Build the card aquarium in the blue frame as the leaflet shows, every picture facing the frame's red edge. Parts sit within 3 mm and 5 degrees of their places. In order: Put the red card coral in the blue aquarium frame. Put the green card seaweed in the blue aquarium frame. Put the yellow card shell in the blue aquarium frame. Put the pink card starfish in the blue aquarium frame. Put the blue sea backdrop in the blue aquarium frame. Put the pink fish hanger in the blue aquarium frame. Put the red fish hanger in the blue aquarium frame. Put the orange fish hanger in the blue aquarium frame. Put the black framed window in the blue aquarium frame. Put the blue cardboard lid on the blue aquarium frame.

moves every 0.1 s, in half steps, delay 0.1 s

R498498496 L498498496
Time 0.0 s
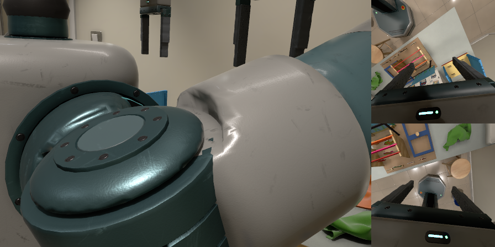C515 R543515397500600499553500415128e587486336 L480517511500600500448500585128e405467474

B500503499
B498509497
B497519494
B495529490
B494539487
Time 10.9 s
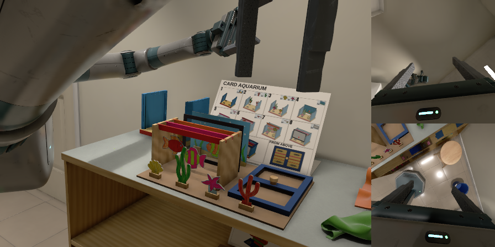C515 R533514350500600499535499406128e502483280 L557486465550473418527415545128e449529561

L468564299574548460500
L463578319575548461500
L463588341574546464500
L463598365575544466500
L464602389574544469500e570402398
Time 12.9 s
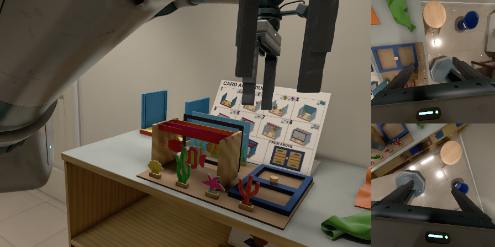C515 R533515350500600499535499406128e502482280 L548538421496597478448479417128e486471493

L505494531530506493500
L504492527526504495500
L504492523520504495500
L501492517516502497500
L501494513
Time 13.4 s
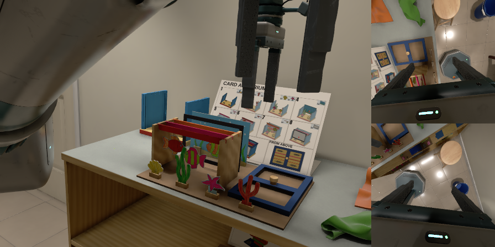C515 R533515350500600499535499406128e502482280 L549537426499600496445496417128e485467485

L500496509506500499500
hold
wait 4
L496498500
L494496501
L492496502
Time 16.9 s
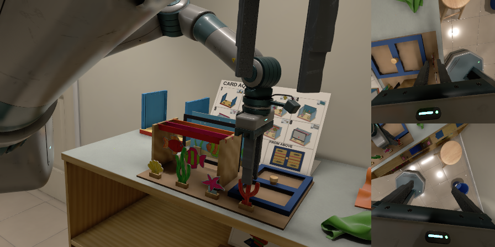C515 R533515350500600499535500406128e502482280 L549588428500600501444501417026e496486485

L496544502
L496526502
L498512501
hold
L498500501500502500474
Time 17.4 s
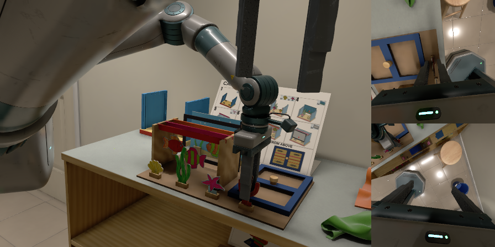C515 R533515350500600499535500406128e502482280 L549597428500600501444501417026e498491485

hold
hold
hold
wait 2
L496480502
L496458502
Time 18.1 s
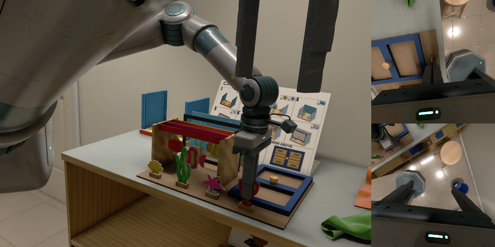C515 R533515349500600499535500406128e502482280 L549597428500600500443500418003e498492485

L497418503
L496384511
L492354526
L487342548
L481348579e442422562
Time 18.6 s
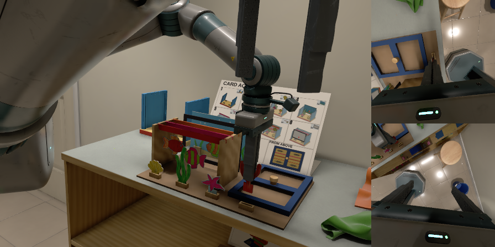C515 R533515350500600499535500406128e502482280 L549582429501600501443501418003e494484487

L476364610
L469394639
L464420657
L461444670
L462456676e424492618
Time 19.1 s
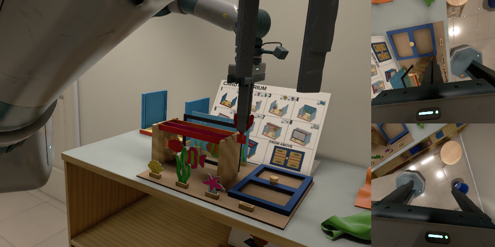C515 R533515350500600499535500406128e502482280 L545558450501600500443501418003e481471504

L461464679501502502500e422498613
L461468679e419502607
L459468679e419510603
L459470679e419514597
L460470681e420518589
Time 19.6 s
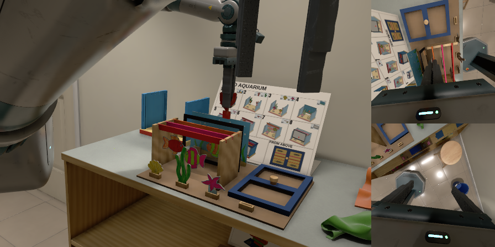C515 R533515350500600499535500406128e502483280 L538550484501600500442500418003e465469527

L462470680e422520580
L461470679e426524573
L459470679e431524565
L459470679503502501500e436526558
L460470681e444526550
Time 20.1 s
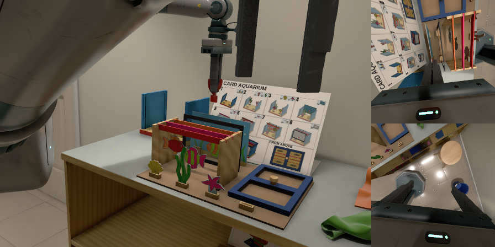C515 R533515350500600499535500406128e502483280 L531545518501600500442500418003e449473544

L462470680e451526542
L462472680500502500500e461526535
L461482679
L461500674
L465532659
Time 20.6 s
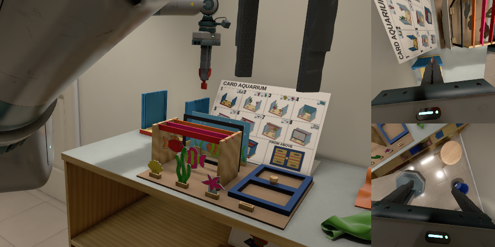C515 R533515350500600499535500406128e502483280 L525539553500600499441500419003e439478553

L468564638
L475600604
L483624574e498576534
L489642543
L494648520
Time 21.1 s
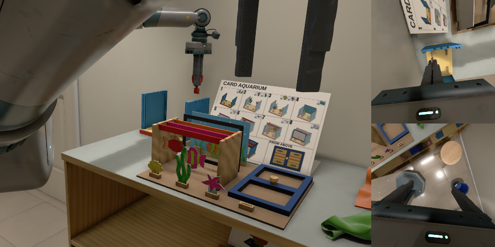C515 R533514350500600499535499406128e502483280 L519552579500600499441499419003e436489559

L497650508
L498642501
L497618499
L497588499
L497552499
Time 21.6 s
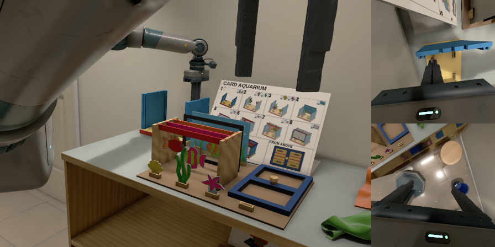C515 R533514350500600499535499406128e502483280 L519580582500600500441500419003e436503564

hold
hold
hold
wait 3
L500498496
hold
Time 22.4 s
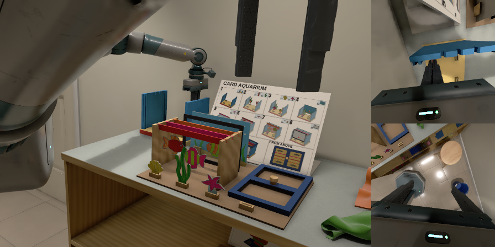C515 R533514350500600499535499406128e502483280 L519587582500600500441500419003e436506565

hold
hold
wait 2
L496502502
L496506502
L495510502
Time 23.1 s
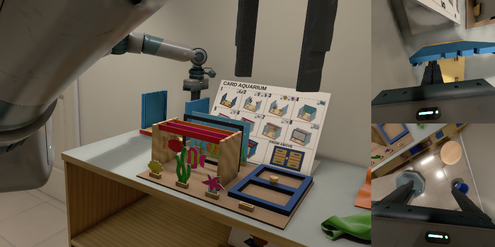C515 R533514350500600499535499406128e502483280 L519587581500600500441500419003e436506565

L496512500
L496514500
L497514499
L497514499
L499514498
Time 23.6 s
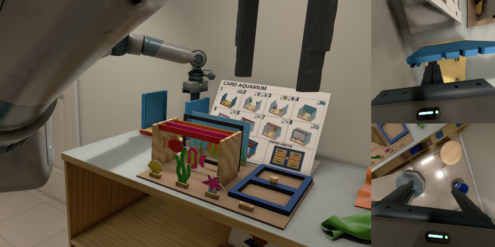C515 R533514350500600499535499406128e502483280 L519590582500600500441500419003e436507565

L499514498
L499514498
L498510501500500500514
L498506501500500500506e509498496
hold
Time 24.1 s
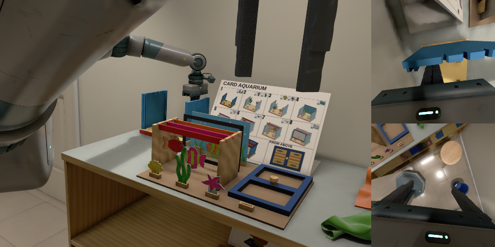C515 R533514350500600499535499406128e502483280 L519593582500600500441500419014e436508565

hold
hold
hold
hold
L499482498500500500521
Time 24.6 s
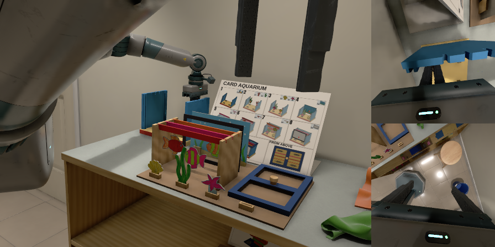C515 R533514350500600499535499406128e502483280 L519593582500600500441500419007e437508565

L499460498
L499422498
L497390497
L496358495
L497340488
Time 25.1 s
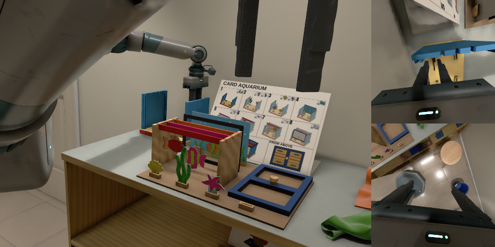C515 R533514350500600499535499406128e502483280 L519582582500600500441500419028e436504565

L496342467e499430478
L493358437e494430478
L489396395e485438482
L485434362e483452488
L484472340e487466491
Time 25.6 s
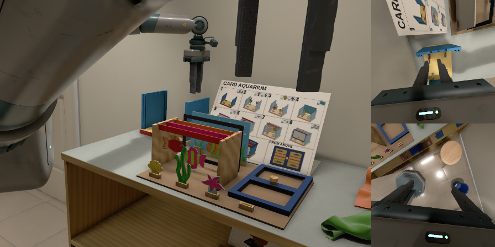C515 R533514350500600499535499406128e502483280 L518555571501600500441500419028e433491562

L484496329500498500500e493472490
L483510323e507474486
L484516320e519476483
L481518319e531474477
L483518319496498502500e543472469
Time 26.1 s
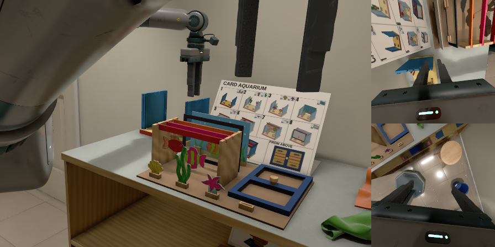C515 R533514350500600499535499406128e502483280 L515555539501600501442502419028e431485560

L484518320e553470462
L484518320496498502503e562468454
L481518319e571468448
L481518319497498499496e577464438
L481518319e584464429
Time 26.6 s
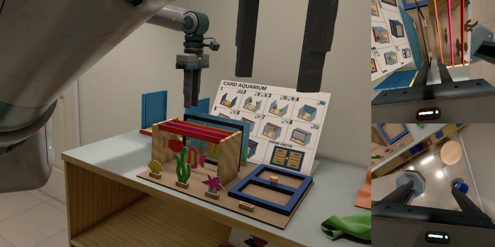C515 R533515350500600499535499406128e502483280 L512558505500600501442501418030e441478552

L481520319e590464417
L484520320e594466407
L484522325498498501500
L485530342
L486540368
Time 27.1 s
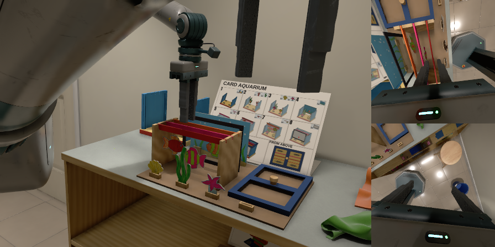C515 R533515350500600499535499406128e502483280 L509562471500600501443501418027e457470536

L490550410
L494550448
L496536477
hold
hold
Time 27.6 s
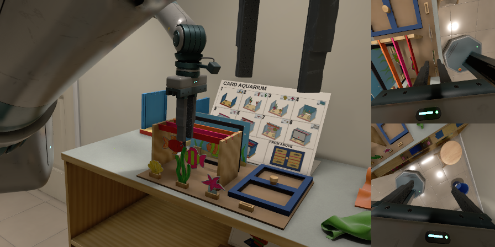C515 R533515350500600499535499406128e502482280 L508570456500600501444501417027e469470524

L497502499
hold
hold
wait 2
L497498503
hold
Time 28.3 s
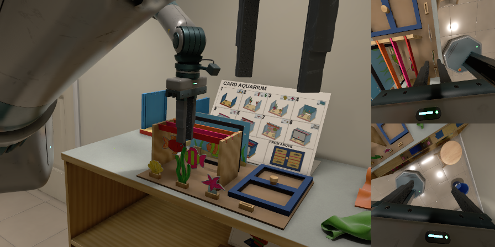C515 R533515350500600499535500406128e502483280 L508571456500600501444500417027e469471524

hold
L497500503
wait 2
L496512502
L496528500e513510494
L496552500
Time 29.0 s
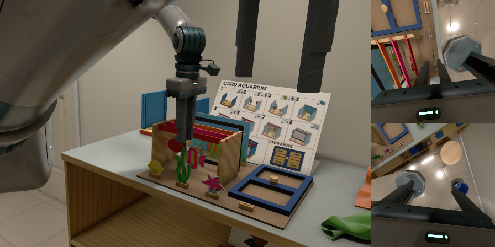C515 R533515350500600499535500406128e502483280 L508571456500600500444500417027e469471525

L498570501
L498584501
L498590501
L496588502
L496580502e533544489
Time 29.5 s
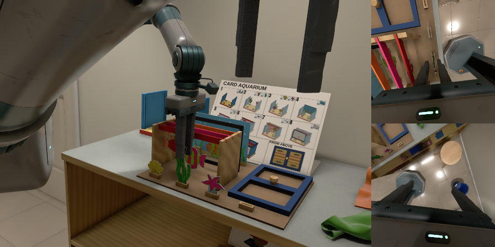C515 R533515350500600499535500406128e502483280 L508584456500600501444500417027e474477524

L496562500
L496546502
hold
L498512501
hold
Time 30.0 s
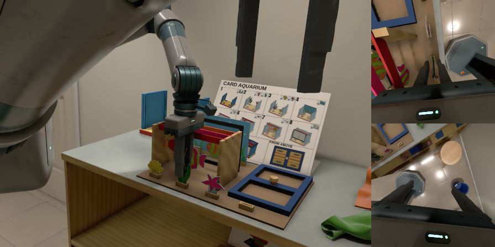C515 R533515349500600499535500406128e502483280 L508596456500600501444500417027e479484522

L498500501500500500473
hold
hold
hold
hold
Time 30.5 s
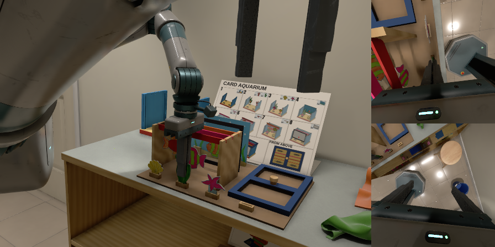C515 R533515349500600499535500406128e502483280 L508597456500600500444500417003e479484522

hold
L499480503
L499458503
L499418503
L497382503e455436507
L496350511e437422516
L492334526e422422527
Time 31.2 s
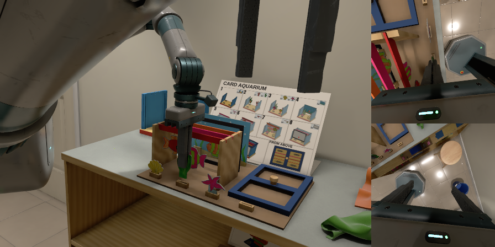C515 R534515350500600499535500406128e502483280 L508588456500600500444500417003e475479523

L489336558e406438550
L484350591e395456568
L481384627500502500500e387484589
L477420656e385508599
L473454673e387532604
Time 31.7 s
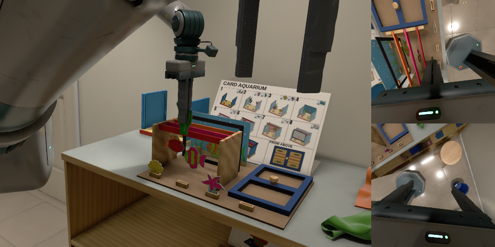C515 R533515349500600499535500406128e502483280 L507558468501600500443501418003e457467533

L474480683501502502500e390546601
L473494686e393556593
L472502689e395560583
L472504689e400562574
L472504689e404560564
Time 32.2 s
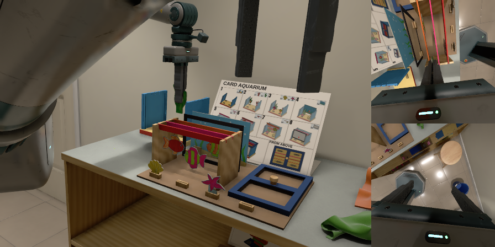C515 R533515350500600499535500406128e502483280 L502552502500600499442500418003e435475553

L472504689503502501500e413560555
L474504688e421556545
L474504688e432556538
L475506690e441548529
L475504690e454544523
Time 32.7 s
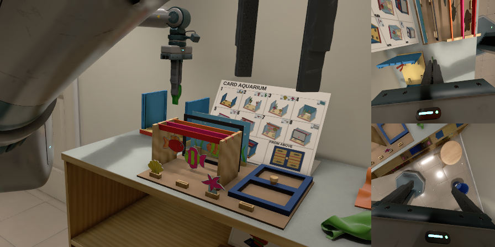C515 R533514350500600499535500406128e502483280 L498553538500600499441499419003e417487564

L472506689e464538518
L472508689504502500500e475532513
L473516686e490528511
L475532676e502530510
L477554662e510532508
